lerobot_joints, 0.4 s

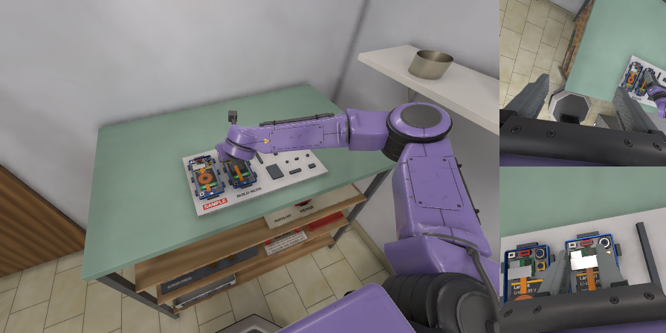R joints 105 43 68 107 38 71 57, 613 -153 40, 64 1 -77, 1 -100 0, 40. L joints 167 -9 -34 75 66 -108 -162, 506 339 384, 28 -18 -94, 17 -96 23, 94. Torso joints 635. Base. Head -22 48. Camera 123 -29 530, 62 -25 -74, -37 -93 0
{"right_j1.pos": 105.1, "right_j2.pos": 43.0, "right_j3.pos": 67.5, "right_j4.pos": 107.0, "right_j5.pos": 37.6, "right_j6.pos": 70.6, "right_j7.pos": 56.9, "right_grip.pos": 42, "left_j1.pos": 166.6, "left_j2.pos": -8.7, "left_j3.pos": -33.9, "left_j4.pos": 75.0, "left_j5.pos": 66.2, "left_j6.pos": -108.0, "left_j7.pos": -162.4, "left_grip.pos": 100, "t1.pos": 635.2, "forward.pos": 0.0, "left.pos": 0.0, "turn_left.pos": 0.0, "pan.pos": -22.0, "tilt.pos": 47.9}

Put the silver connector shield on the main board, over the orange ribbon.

{"right_j1.pos": 105.3, "right_j2.pos": 43.0, "right_j3.pos": 67.6, "right_j4.pos": 107.0, "right_j5.pos": 37.9, "right_j6.pos": 70.7, "right_j7.pos": 56.7, "right_grip.pos": 58, "left_j1.pos": 166.6, "left_j2.pos": -8.7, "left_j3.pos": -33.9, "left_j4.pos": 75.0, "left_j5.pos": 66.2, "left_j6.pos": -108.0, "left_j7.pos": -162.4, "left_grip.pos": 100, "t1.pos": 635.2, "forward.pos": 0.0, "left.pos": 0.0, "turn_left.pos": 0.0, "pan.pos": -21.9, "tilt.pos": 47.9}
